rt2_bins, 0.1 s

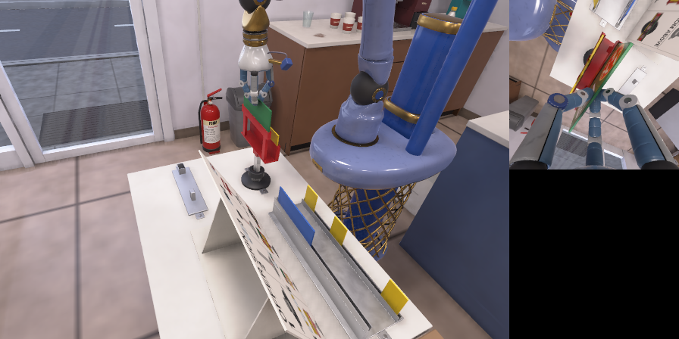R 437 -27 298, -7 2 -100, 100 1 -7, 1, tips 0 -10 147, 6 5 145, -6 5 145. Base. Camera 771 654 658, -35 -70 -62, -91 41 5

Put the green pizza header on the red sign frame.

0 128 128 126 128 129 128 255 128 128 128 128 128 128 128 128 128 128 128 128
